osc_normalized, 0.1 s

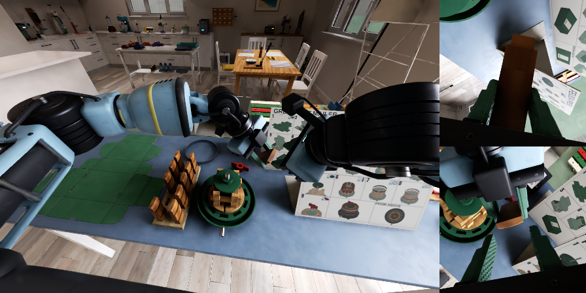R 449 -111 331, 59 18 -79, 74 -52 43, 46. L 498 -88 268, 3 -62 -78, 74 -51 43, 40. Base. Camera 185 11 584, 73 9 -67, 12 -99 0

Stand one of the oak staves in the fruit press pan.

[0.002, 0.004, 0.002, 0.003, -0.004, 0.006, 0.17, 0.000, 0.000, 0.000, 0.000, 0.000, 0.000, 0.53, 0.000, 0.000, 0.000]
